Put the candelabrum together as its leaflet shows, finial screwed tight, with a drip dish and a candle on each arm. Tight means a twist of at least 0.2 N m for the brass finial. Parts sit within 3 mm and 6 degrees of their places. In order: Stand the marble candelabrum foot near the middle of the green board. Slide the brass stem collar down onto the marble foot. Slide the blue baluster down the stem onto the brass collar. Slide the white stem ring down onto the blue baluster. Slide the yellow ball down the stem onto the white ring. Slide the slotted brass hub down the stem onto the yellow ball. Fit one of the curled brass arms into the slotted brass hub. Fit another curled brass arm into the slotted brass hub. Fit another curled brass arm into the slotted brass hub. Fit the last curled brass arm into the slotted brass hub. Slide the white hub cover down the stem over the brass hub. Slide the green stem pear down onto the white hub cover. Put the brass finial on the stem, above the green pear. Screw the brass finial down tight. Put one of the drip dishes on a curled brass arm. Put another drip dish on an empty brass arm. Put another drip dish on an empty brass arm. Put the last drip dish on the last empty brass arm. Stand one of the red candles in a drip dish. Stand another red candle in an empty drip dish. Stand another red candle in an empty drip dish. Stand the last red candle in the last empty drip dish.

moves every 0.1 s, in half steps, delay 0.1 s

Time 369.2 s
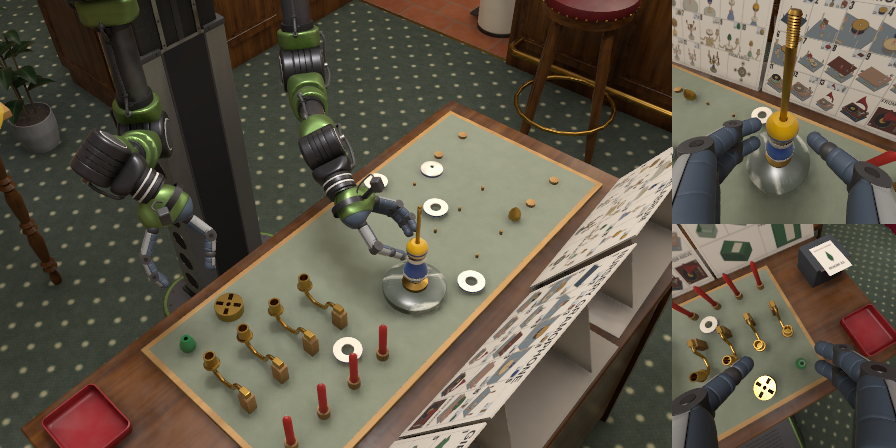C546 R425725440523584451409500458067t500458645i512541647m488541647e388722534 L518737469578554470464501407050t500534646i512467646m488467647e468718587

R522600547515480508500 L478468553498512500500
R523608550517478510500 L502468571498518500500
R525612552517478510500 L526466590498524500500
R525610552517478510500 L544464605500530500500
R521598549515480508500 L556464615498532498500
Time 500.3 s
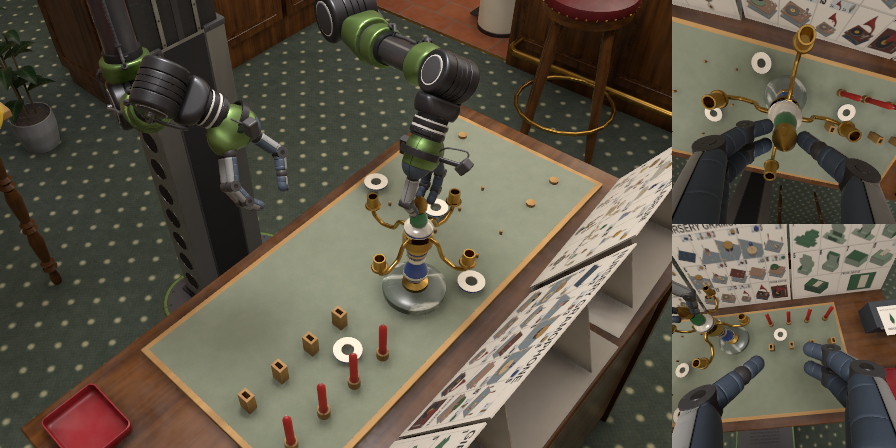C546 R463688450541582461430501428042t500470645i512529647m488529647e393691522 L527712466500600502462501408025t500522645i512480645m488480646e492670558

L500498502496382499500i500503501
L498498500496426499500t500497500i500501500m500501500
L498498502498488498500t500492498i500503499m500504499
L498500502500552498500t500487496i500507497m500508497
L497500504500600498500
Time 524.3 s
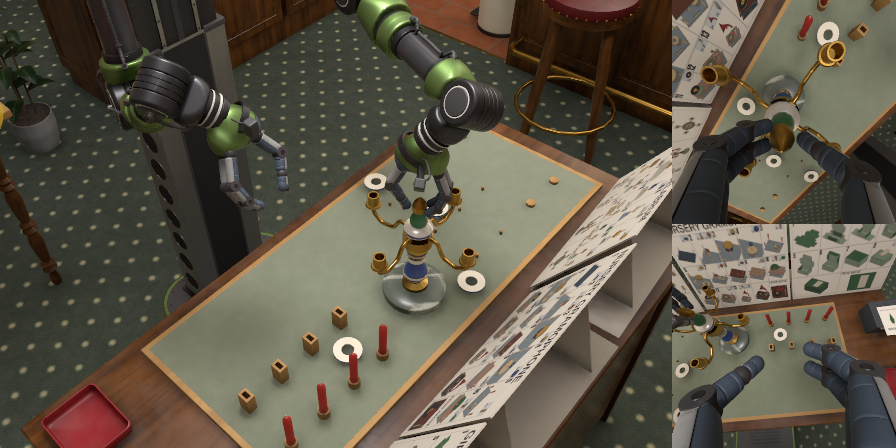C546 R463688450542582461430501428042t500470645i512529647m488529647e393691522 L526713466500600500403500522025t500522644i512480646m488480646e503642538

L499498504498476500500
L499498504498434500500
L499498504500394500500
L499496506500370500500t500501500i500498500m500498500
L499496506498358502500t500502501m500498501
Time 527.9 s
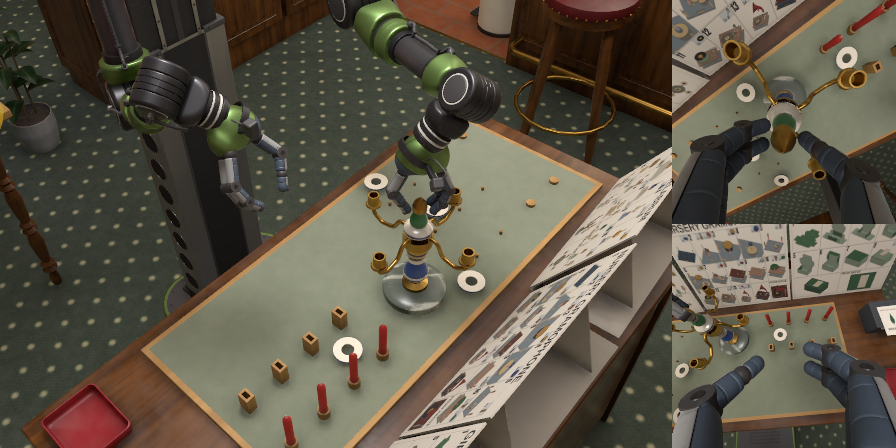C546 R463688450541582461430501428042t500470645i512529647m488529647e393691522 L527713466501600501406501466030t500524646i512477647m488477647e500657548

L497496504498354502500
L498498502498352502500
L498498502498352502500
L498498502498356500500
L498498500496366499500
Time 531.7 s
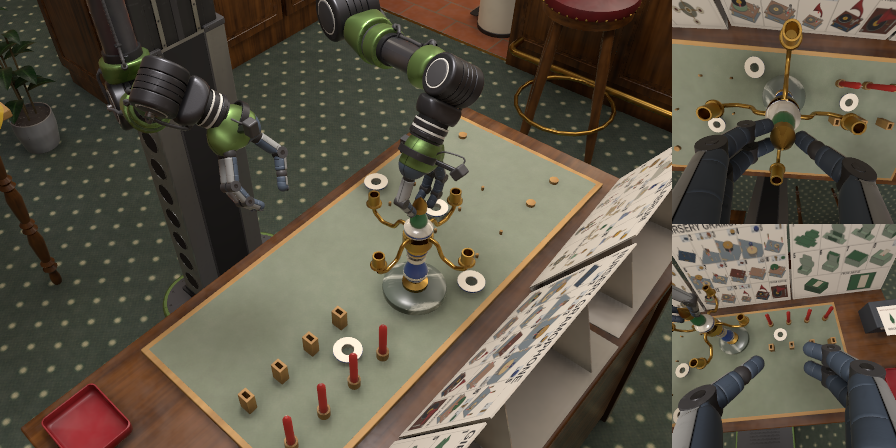C546 R463688450541582461430501428042t500470645i512529647m488529647e393691522 L526713466500600500431500428022t500520645i512480647m488483646e496665554

Lt500506500i500496500m500492500
Li500497500m500492500
Lt500503500m500495500
hold
hold
Lt500500501
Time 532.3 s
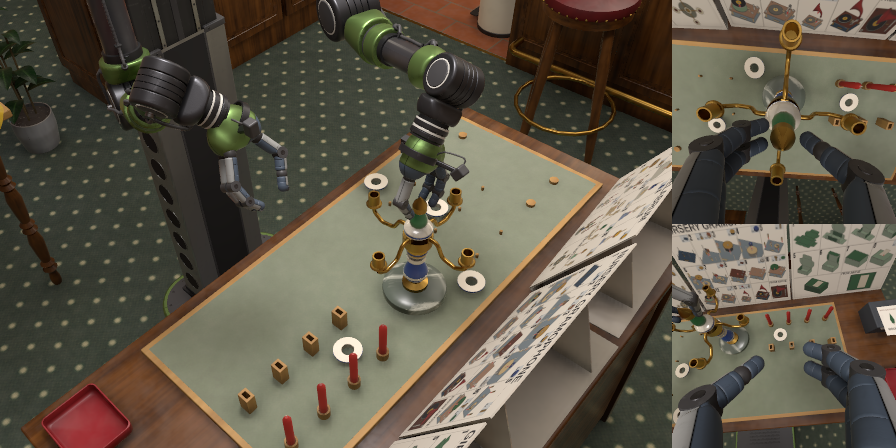C546 R463688450541582461430501428042t500470645i512529647m488529647e393691522 L526713466500600500431500428033t500526646i512476647m488475646e496665554

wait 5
L500498502
hold
hold
hold
L500498502
L502498502t500495500i500504500m500504500
Lt500494500i500505500m500505500
Lt500494500i500505500
L500498502t500494500i500505500m500505500
Lt500494500i500505500m500505500
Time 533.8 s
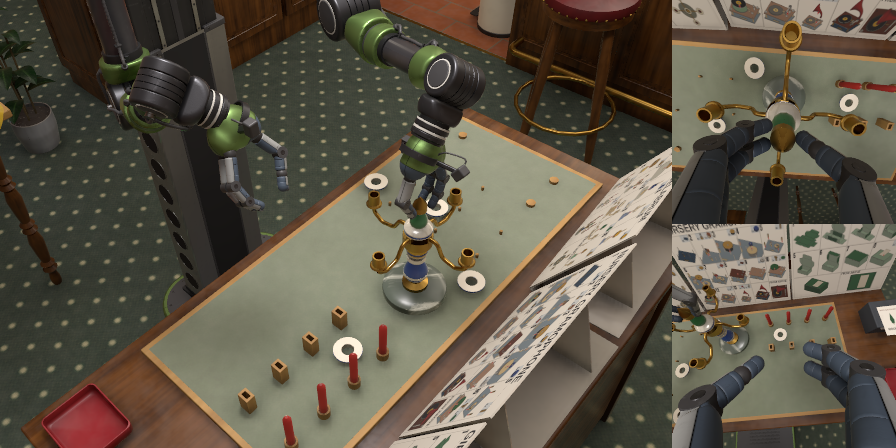C546 R463688450541582461430501428042t500470645i512529647m488529647e393691522 L527713466500600500431500428023t500520646i512480647m488480646e497665554

Lt500499499i500505500m500505500
Lt500493497i500505498m500504498
Lt500480490i500514494m500514494
Lt500468483i500523489m500522490
Lt500466481i500525488m500525489
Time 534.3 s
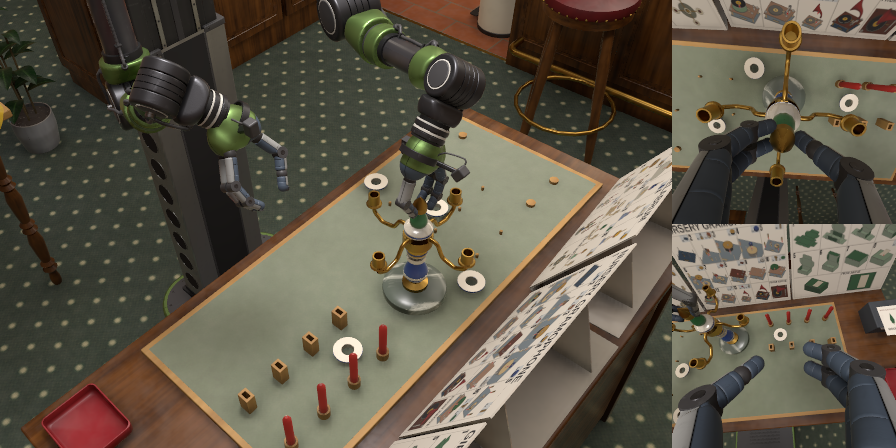C546 R463688450541582461430501428042t500470645i512529647m488529647e393691522 L527713465500600500431500428017t500517645i512484646m488483646e497665554

hold
Lt500468482m500525489
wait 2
L499496504498516500500
L499496504498532500500
L499496504500552502500
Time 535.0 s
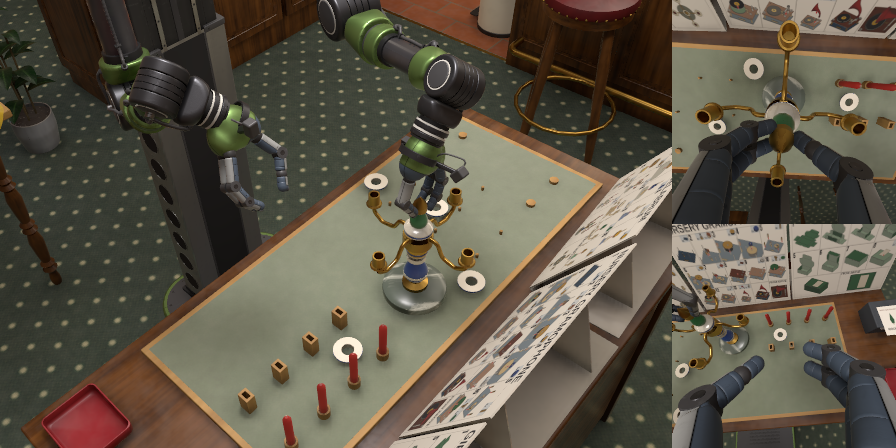C546 R463688450541582461430501428042t500470645i512529647m488529647e393691522 L526713465501600500426501433016t500517645i512484646m488483646e497664553

L499496504500564502500
L499496504500564502500
L499496504500556500500
L499496504500538500500
hold
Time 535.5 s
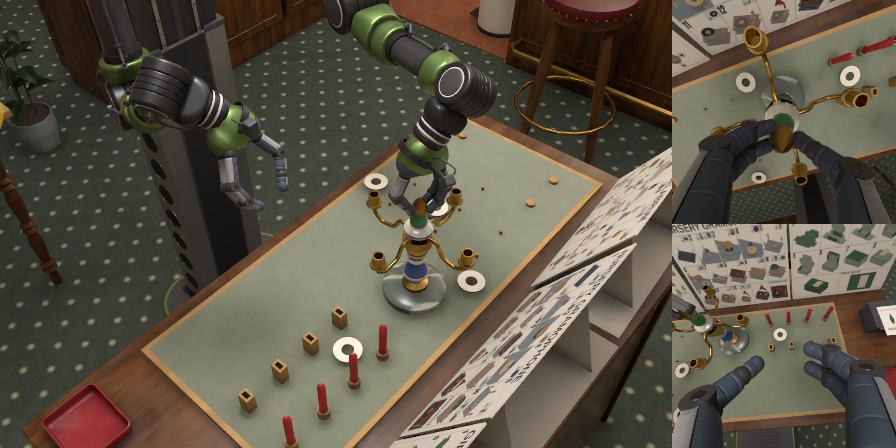C546 R463688450541582461430501428042t500470645i512529647m488529647e393691522 L526713466500600500406500465016t500516645i512484646m488483646e500657548

hold
hold
hold
L501496504498522500500
L501496504498542500500
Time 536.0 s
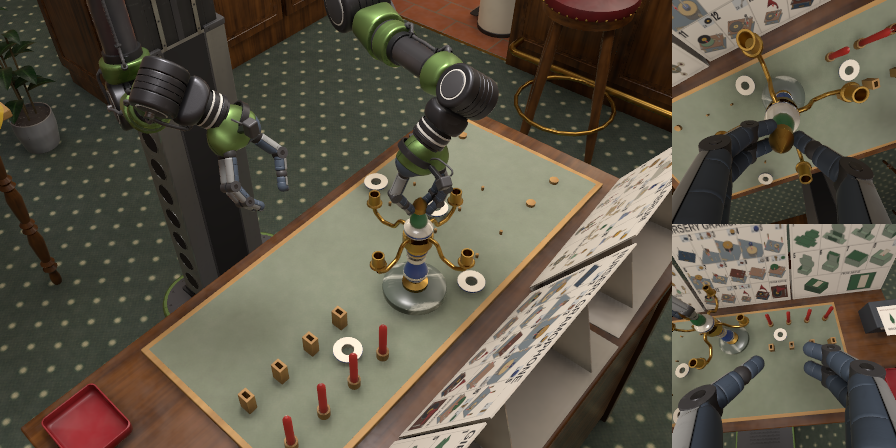C546 R463688450541582461430501428042t500470645i512529647m488529647e393691522 L526713466500600500405500470016t500517645i512484646m488483646e501656547

L501496504500558500500
L501496504500558500500
L500496502500544502500
Lt500469483i500527487m500523489
hold
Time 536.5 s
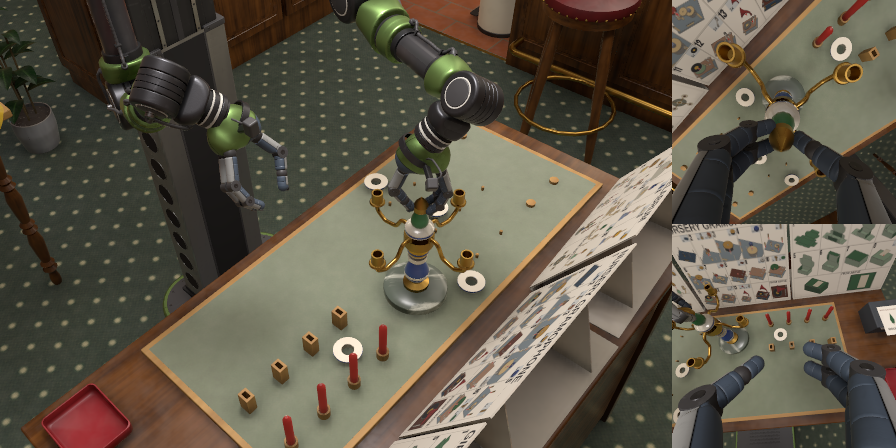C546 R463688450541582460430501428042t500470645i512529647m488529647e393691522 L527713466500600500400500501016t500516644i512483646m488484646e503648542

hold
hold
L498498502500528500500
L498498502500550500500
L496496501500548500500
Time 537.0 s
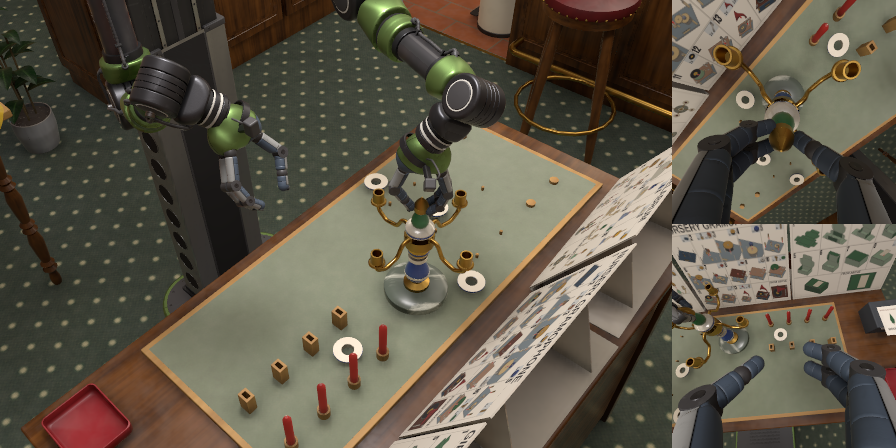C546 R463688450541582460430500428042t500470645i512529647m488529647e393691522 L527713466500600500401500512016t500516645i512483646m488484646e504644539

L496496501500532500500
hold
hold
hold
hold
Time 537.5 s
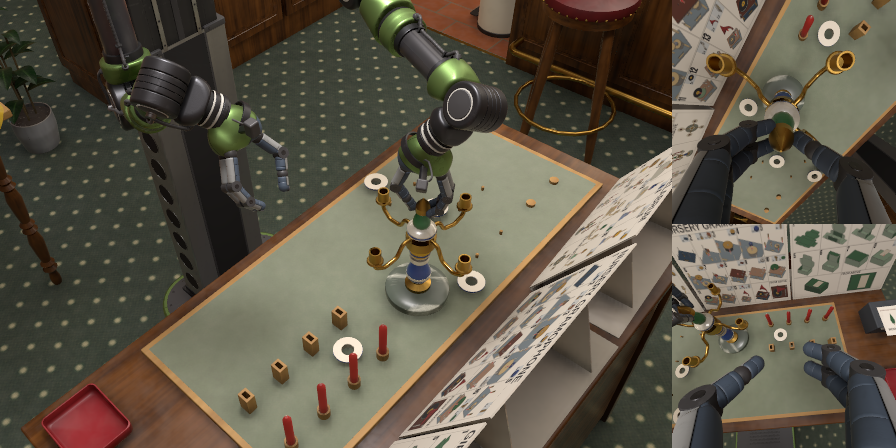C546 R463688450541582460430501428042t500470645i512529647m488529647e393691522 L527713466500600500403500525016t500516644i512483646m488484646e504639536

L495496503t500484493i500515494m500512495
L497496504t500501500i500501500m500501500
Lt500502500i500499500m500499500
Lt500502500i500498500m500498500
Lt500502500i500497500m500497500
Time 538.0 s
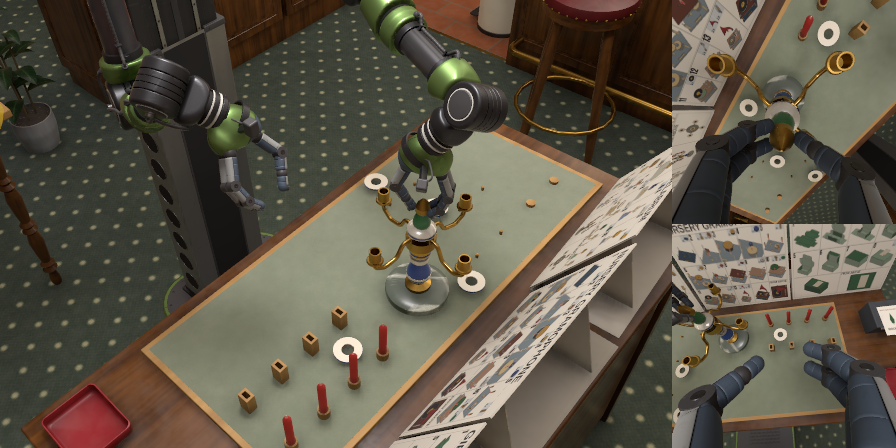C546 R463688450541582460430501428042t500470645i512529647m488529647e393691522 L528713465500600500403500526021t500519645i512480647m488481646e505637536

Lt500507500i500493500m500493500
Lt500507500i500494500m500492500
hold
Lm500497500
hold
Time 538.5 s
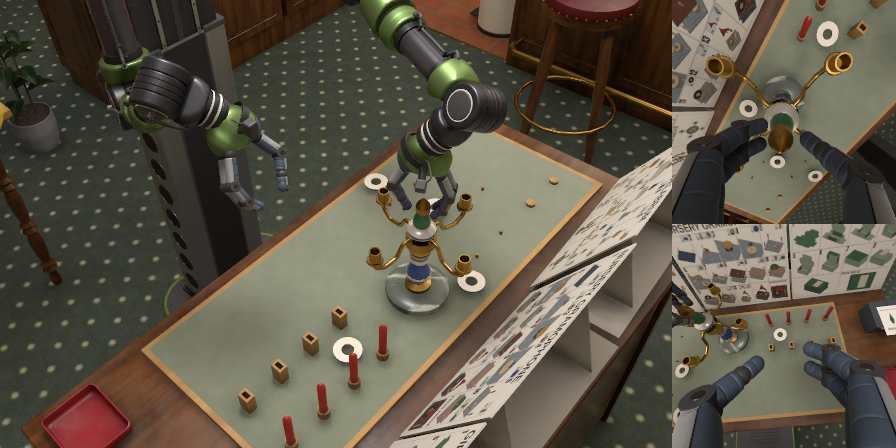C546 R463688450541582461430501428042t500470645i512529647m488529647e393691522 L527713465500600500403500526036t500527645i512474647m488473646e505636535

Lm500501500
Lt500501501
hold
hold
L497498508
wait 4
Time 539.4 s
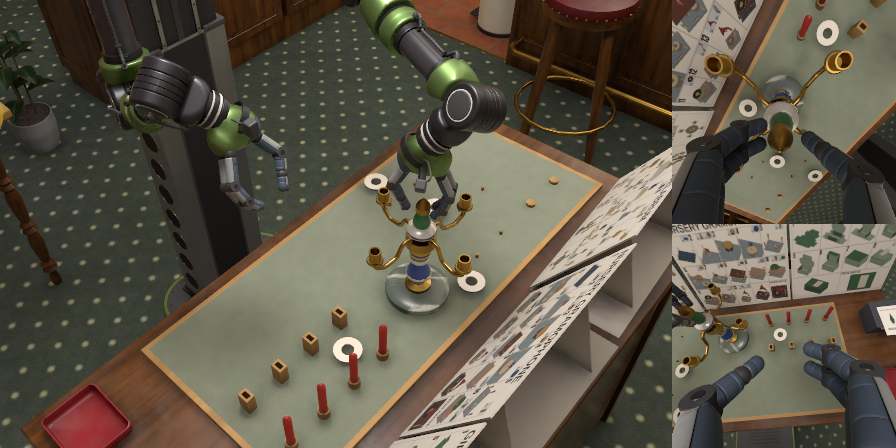C546 R463688450541582461430501428042t500470645i512529647m488529647e393691522 L527713466500600500403500526037t500528646i512474647m488474646e505637536

R504502501502500502500 L499494506498496500500
R511506495503500505500t500495500i500505500m500505500 L499490506498490500500
R522514487507502509500t500488500i500512500m500512500 L499486506500478500500
R535520479512504514500 L497480506500470500500
R549532469519506521500 L499476506500460500500
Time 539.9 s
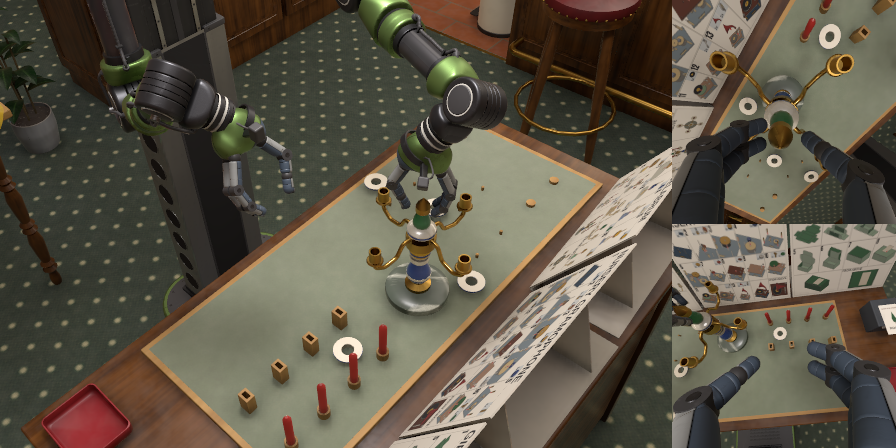C546 R465690448538585463430500429060t500461645i512538647m488538647e396690518 L527711466500600500401500517037t500528646i512474647m488474646e504643539

R562540460523506525500 L497474506500456500500
R571548454528506528500 L497472506500454500500
R578550450530508531500 L497472504500456502500
R578550448532508531500 L500470502498462502500
R578548450530508531500 L504470503498470500500
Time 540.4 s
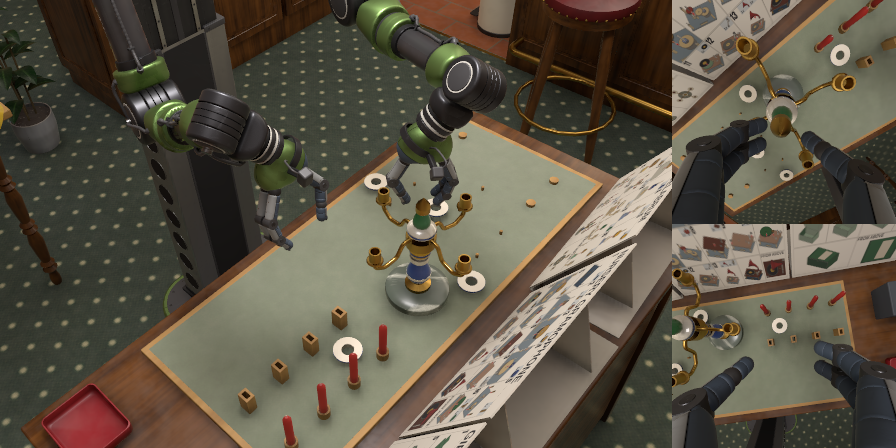C546 R479701438518596480426500432065t500458645i512540647m488540647e410684501 L527706466500600500401500486037t500528646i512474647m488474646e502652544

R569544457526508528500 L509466509498472500500
R560538464523508523500 L514464518498470500500
R546528474518506519500 L521466537498462500500
R535520483514504512500 L524470556498458500500
R521512491509502507500 L526474574500454500500
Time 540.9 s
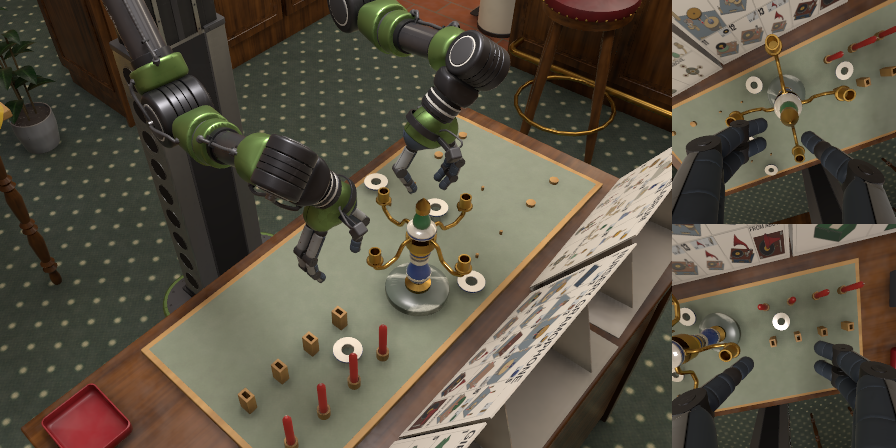C546 R491709430501600496423498436065t500458645i512541647m488540647e424672487 L530700470501600499407500463037t500528646i512474647m488474646e502659551

R513506496505502505500 L526476585500452500500
R506502499 L527478593500452500500
L527480597500452500500
L526480599502452500500
L526482601502450500500
